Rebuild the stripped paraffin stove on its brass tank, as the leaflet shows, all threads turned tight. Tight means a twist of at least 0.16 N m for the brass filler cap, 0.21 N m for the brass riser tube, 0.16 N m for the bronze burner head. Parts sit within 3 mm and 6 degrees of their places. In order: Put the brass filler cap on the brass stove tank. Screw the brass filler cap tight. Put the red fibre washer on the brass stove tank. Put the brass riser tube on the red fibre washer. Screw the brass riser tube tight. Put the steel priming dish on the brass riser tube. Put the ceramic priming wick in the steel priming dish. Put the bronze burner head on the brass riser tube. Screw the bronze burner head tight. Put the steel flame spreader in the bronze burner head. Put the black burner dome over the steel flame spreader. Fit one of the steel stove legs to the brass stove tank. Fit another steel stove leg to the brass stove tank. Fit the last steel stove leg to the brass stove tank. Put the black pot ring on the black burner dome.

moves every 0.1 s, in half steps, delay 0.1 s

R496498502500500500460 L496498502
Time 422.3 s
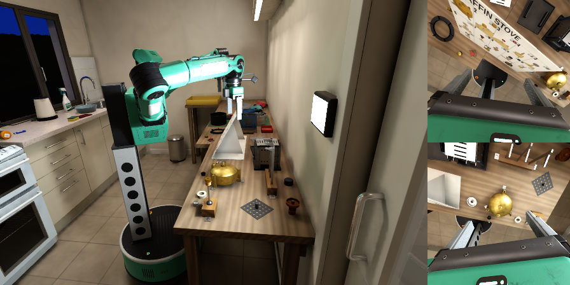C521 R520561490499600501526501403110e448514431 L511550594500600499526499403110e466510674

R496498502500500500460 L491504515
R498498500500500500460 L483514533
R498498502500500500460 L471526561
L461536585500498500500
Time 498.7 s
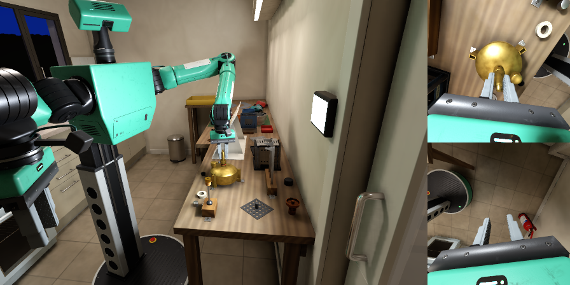C521 R431562321500600500528500404034e340526329 L507609486500600500400500492035e516508566

hold
L498500501500494500500
L498500501500468500500
L498500501499438498500
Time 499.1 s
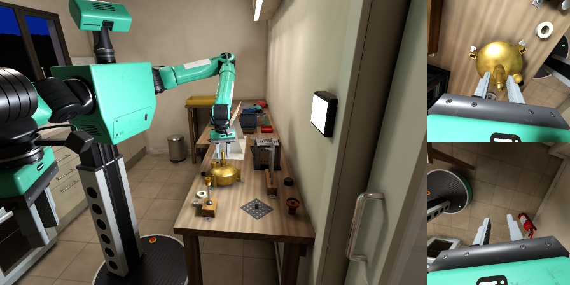C521 R431562320500600500528500404034e340527329 L507609486500600500402500482035e516508566

L498502501499416498500e502506496
L497504503500402500500
L498506501500396500500
L500506503500394500500e502514499
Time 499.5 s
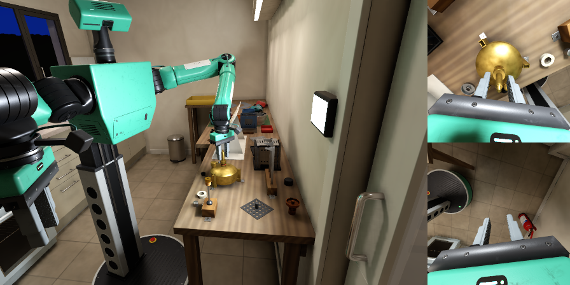C521 R431562321500600500528500404034e340526329 L507610486500600500429500430035e516509566

L500506503499394498500
L500508503497394500500
L497508503497396500500e501516504
L498508504500396500500e502512496
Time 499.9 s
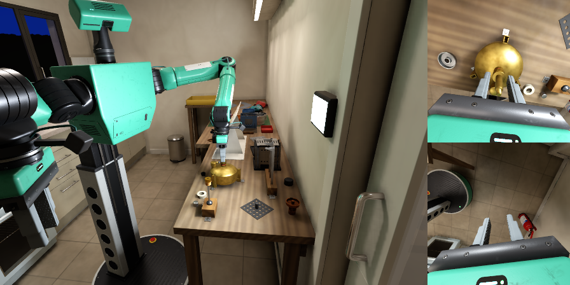C521 R431562321500600500528500404034e340526329 L507612486501600499509499400035e516513568

L498508501500394500500e503514503
L498508501498394501500e501518507
L500506503497394500500e500516506
L498506504499394498500
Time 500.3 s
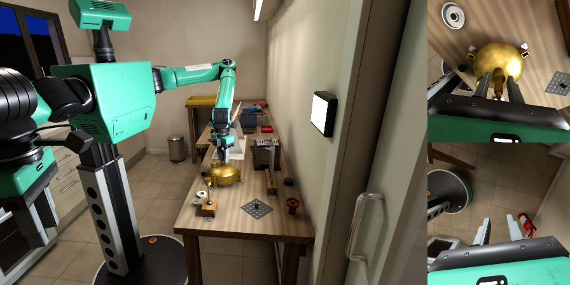C521 R431562320500600500528500404034e340526329 L507614486500600499577499437035e516517568

L498504504500396500500
L498502501498396501500e500514506
L498500501500394500500
L498498501500394500500
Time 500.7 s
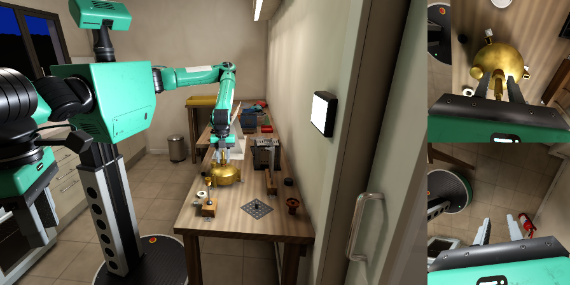C521 R431562321500600500528500404034e340525329 L507615486500600500599500510035e516520570

L498500501499396498500e498518507
L500498503499396498500
L500498503498394501500e498512504
L500498503498394501500
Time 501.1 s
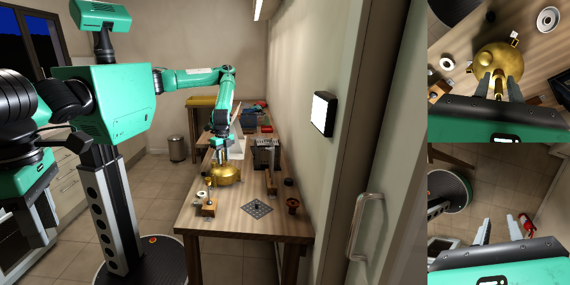C521 R431562321500600500528500404034e340527329 L507615486500600499563500578035e516524572

L497500503500394500500
L497498503500396500500e498516501
L500498503500408500500
L500500503499426498500
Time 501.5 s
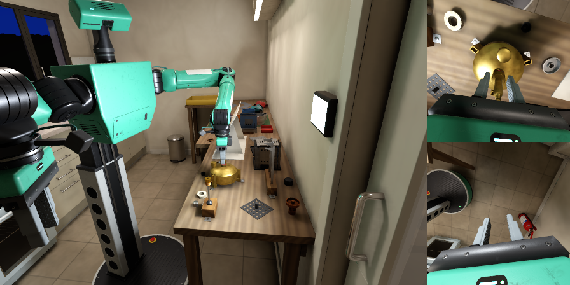C521 R431562321500600500528500404034e340526329 L507615486500600500493500600035e515527573

L497500503500456500500e500506500
L498498501
L501498502500498500500
hold
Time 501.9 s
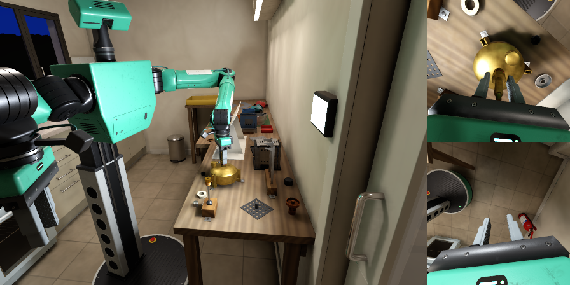C521 R431562321500600500528500404034e340525329 L507615486500600500473500596035e515527573

L497498503499500498465
L497498503
hold
hold
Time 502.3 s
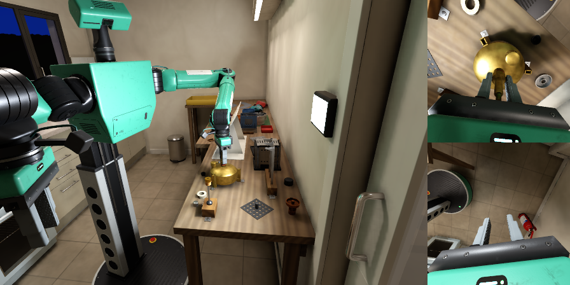C521 R431562321500600500528500404034e340525329 L507615486501600500473501596027e515527573

L497498503498506501500
L497498503500532500500
L497498503500562500500
L497500503500586500500e503486495
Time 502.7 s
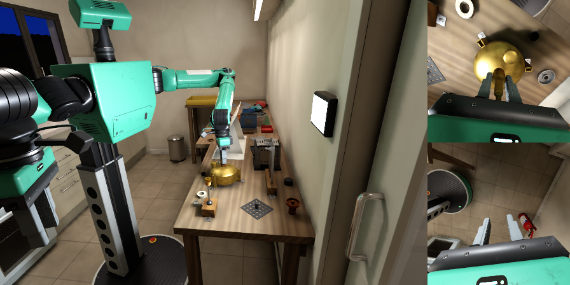C521 R431562321500600500528500404034e340525329 L507615486501600499489501599027e515527573

L498500504500600500500
L498500504500604500500
L498500504502606499500e505484488
L498500504502606499500
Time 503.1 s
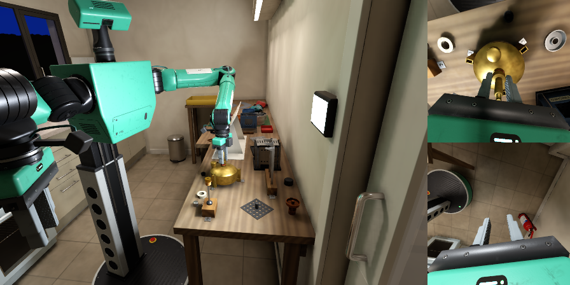C521 R431562320500600500528500404034e340526329 L507615486501600499567500575027e516523572

L498500504502606499500
L498500504502606499500e503484492
L500500506502606499500
L500500506502606499500
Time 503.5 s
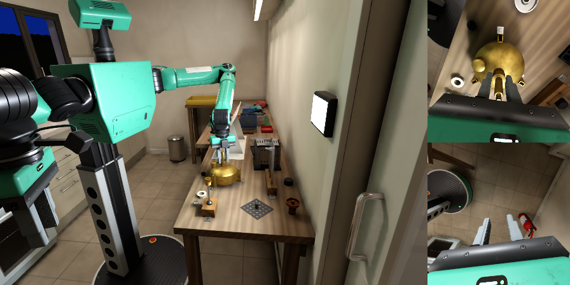C521 R431562320500600500528500404034e340526329 L507615486500600499600500505027e516520570

L500500506502608499500e504482489
L500500506502608499500
L500500506500606497500
L501500504500606497500
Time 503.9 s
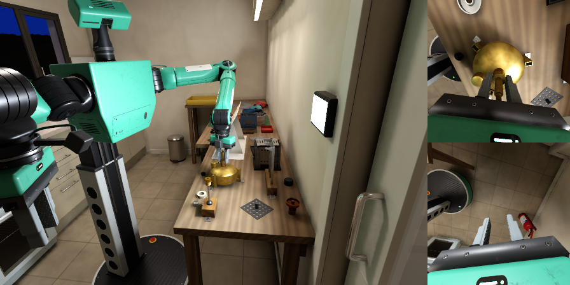C521 R431562320500600500528500404034e340525329 L507615486500600499573499432027e516517569

L501500504500606497500e503484485
L501500504500606497500
L501500504502606499500
L501500504502606499500e502484487
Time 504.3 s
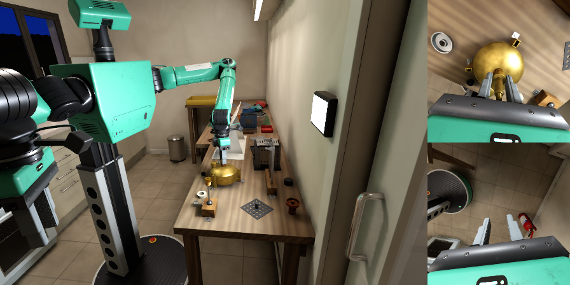C521 R431562320500600500528500404034e340525329 L507615486500600499502499400027e517514567

L501500504500606497500e500500494
L501500504500608497500e500514506
L501500504502608499500
L501500504502606499500
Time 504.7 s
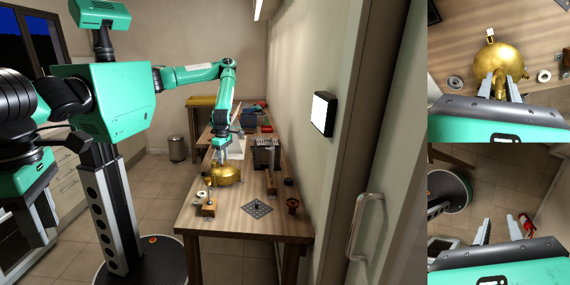C521 R431562321500600500528500404034e340525329 L507615486500600499430500429027e517515567

L500500503502604499500
L500500503502594499500
L500500503502576499500e503486485
L500498503500544497500
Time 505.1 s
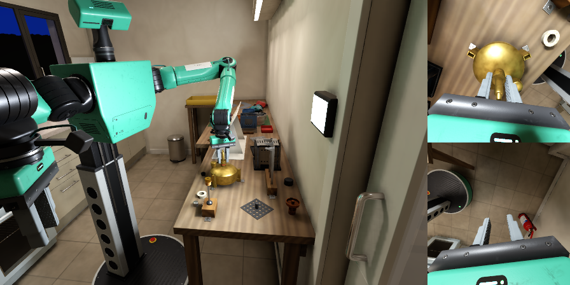C521 R431562321500600500528500404034e340525329 L507615486500600499401500489027e517512565

L500498503500516497500
hold
hold
L500498503500500500510
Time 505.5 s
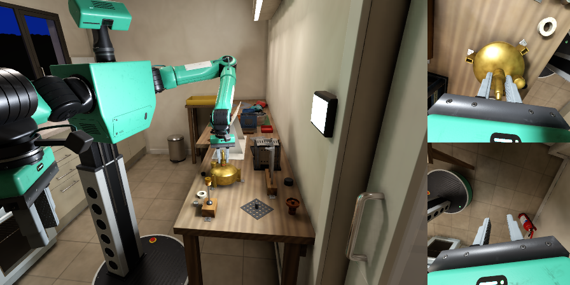C521 R431562321500600500528500404034e340525329 L507615486500600499400500496027e517512565

L500498503500500500508
hold
hold
L498500501499494498500
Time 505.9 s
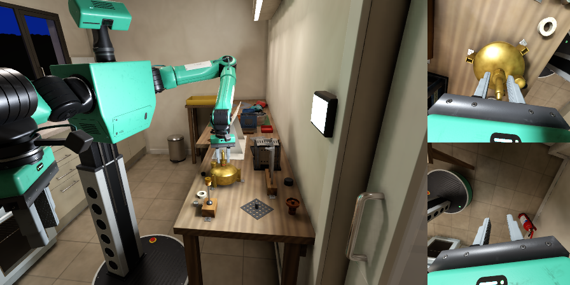C521 R431562321500600500528500404034e340525329 L507615486500600500400500496035e517512565

L498500501499468498500
L498500504500440500500
L498498504500416500500
L500498503500400500500e500514503
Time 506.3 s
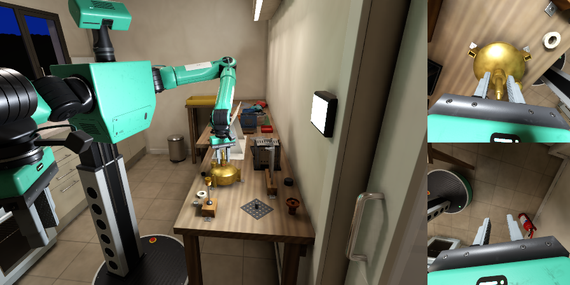C521 R431562321500600500528500404034e340525329 L507615486501600500410501457035e517514566

L498500501498394501500
L498500501498394501500e500512506
L498498504500394500500
L500498503500394500500
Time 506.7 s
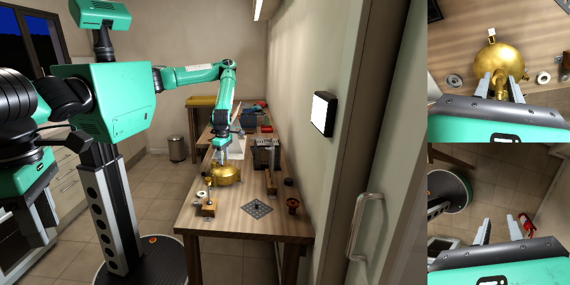C521 R431562321500600500528500404034e340526329 L507615486500600500458500409035e517516567

L498500501497394500500e498516507
L498500501497394500500
L498498501500394500500
L500498503500392500500e500512500
